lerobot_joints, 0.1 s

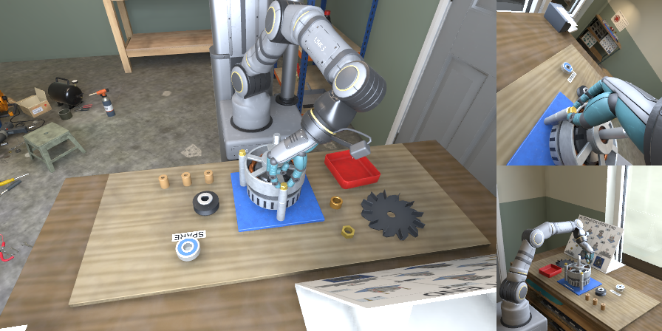R joints -26 33 -22 67 -25 89 102, 533 -7 129, 0 -1 -100, -6 -100 1, 4, tips 13 27 105, 13 51 106, 5 36 62. Torso joints 404. Base. Camera 913 -127 527, -74 10 -67, 14 99 -1
{"j1.pos": -25.8, "j2.pos": 32.9, "j3.pos": -21.6, "j4.pos": 67.4, "j5.pos": -25.1, "j6.pos": 88.9, "j7.pos": 102.4, "grip.pos": 6, "thumb_x.pos": 12.5, "thumb_y.pos": 26.7, "thumb_z.pos": 104.6, "index_x.pos": 12.9, "index_y.pos": 51.1, "index_z.pos": 105.9, "middle_x.pos": 5.3, "middle_y.pos": 36.5, "middle_z.pos": 62.0, "t1.pos": 404.4, "forward.pos": 0.0, "left.pos": 0.0, "turn_left.pos": 0.0}

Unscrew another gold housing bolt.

{"j1.pos": -26.0, "j2.pos": 31.9, "j3.pos": -21.5, "j4.pos": 69.0, "j5.pos": -25.8, "j6.pos": 87.2, "j7.pos": 101.2, "grip.pos": 0, "thumb_x.pos": 12.5, "thumb_y.pos": 31.7, "thumb_z.pos": 104.6, "index_x.pos": 12.9, "index_y.pos": 49.1, "index_z.pos": 105.9, "middle_x.pos": 5.3, "middle_y.pos": 36.5, "middle_z.pos": 62.1, "t1.pos": 404.4, "forward.pos": -0.1, "left.pos": -0.1, "turn_left.pos": 0.0}
